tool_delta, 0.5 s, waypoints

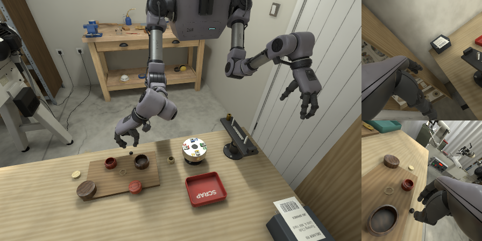R -197 535 476, 1 100 0, -100 1 -3, 26, tips 15 26 124, 22 66 126, 5 66 125, -11 40 66, -27 38 60. L 433 382 539, 0 100 0, -28 0 96, 96, tips 15 12 123, 26 -105 124, 5 -106 125, -11 -40 66, -27 -38 60. Base. Camera 600, 1 65 76, 100 -2 0

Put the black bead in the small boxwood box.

R499500514500500500485t501513497i500494498m500493498r500500497l500500497 L500501500500500500500t500500500r500500500l500500501 B500500500
